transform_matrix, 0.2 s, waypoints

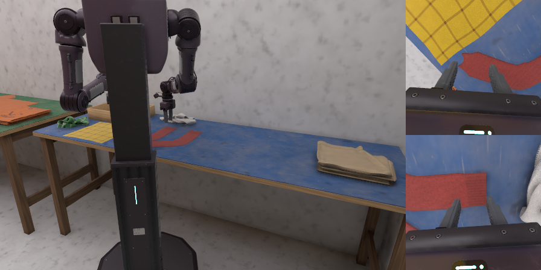R 552 -121 67, 0 -1 -100, 87 -50 0, 45. L 421 156 146, 15 8 -99, 29 -96 -3, 56. Base. Camera -1120 -161 576, 93 -10 -35, -10 -99 0
right matrix: 0.499 0.866 -0.001 0.552 0.866 -0.499 -0.005 -0.121 -0.005 0.002 -1.000 0.067; gripper: 0.045
left matrix: 0.945 0.291 0.149 0.421 0.282 -0.956 0.081 0.156 0.166 -0.035 -0.985 0.146; gripper: 0.056
base: 0.000 0.000 0.000

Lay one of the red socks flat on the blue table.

right matrix: 0.499 0.867 -0.001 0.551 0.867 -0.499 -0.005 -0.121 -0.005 0.002 -1.000 0.062
left matrix: 0.976 0.197 0.098 0.409 0.193 -0.980 0.044 0.155 0.105 -0.024 -0.994 0.112; gripper: 0.051
